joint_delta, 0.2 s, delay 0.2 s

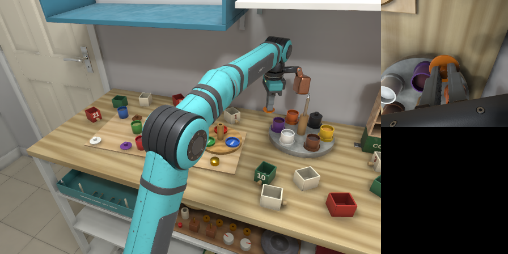R joints 33 24 68 0 88 54, 767 -452 102, 0 0 -100, 100 5 0, 11. Camera -154 -244 641, 82 10 -57, 8 -100 -6

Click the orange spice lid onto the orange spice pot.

R547571384499542497489
